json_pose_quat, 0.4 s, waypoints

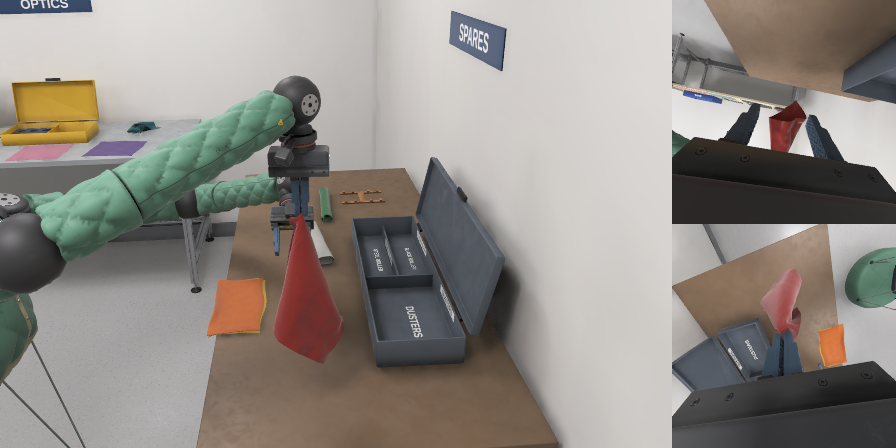R 903 -216 1243, 0 0 -100, -100 5 0, 3. L 868 67 1012, -2 -85 -53, 100 -2 0, 65. Base. Camera 928 -1254 1686, 4 91 -42, 100 -5 -2
{"right": {"position": [0.903, -0.216, 1.243], "rotation": [0.001, -0.688, 0.726, 0.000], "gripper": 0.003}, "left": {"position": [0.868, 0.067, 1.012], "rotation": [0.340, 0.624, 0.612, -0.346], "gripper": 0.065}, "base": [0.000, 0.000, 0.000]}

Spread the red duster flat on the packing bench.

{"right": {"position": [0.902, -0.216, 1.243], "rotation": [0.000, -0.615, 0.788, -0.001], "gripper": 0.005}, "left": {"position": [0.873, 0.057, 1.012], "rotation": [0.347, 0.620, 0.608, -0.353]}}
